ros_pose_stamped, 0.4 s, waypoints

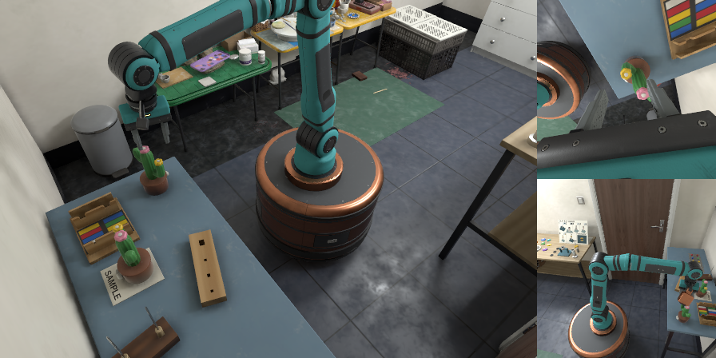R 703 -165 213, -1 -8 -100, 88 -48 2, 59. Base. Camera 1120 507 836, -56 -40 -72, -58 81 0
pose: {position: {x: 0.7028, y: -0.1653, z: 0.2131}, orientation: {x: 0.860, y: 0.509, z: -0.026, w: 0.030}}
gripper: {position: 0.0595}
base: {forward: 0.0000, left: 0.0000, turn_left: 0.000}

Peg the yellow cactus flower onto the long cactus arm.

pose: {position: {x: 0.7037, y: -0.1641, z: 0.2234}, orientation: {x: 0.860, y: 0.510, z: -0.026, w: 0.029}}
base: {forward: -0.0001, left: 0.0000, turn_left: 0.000}
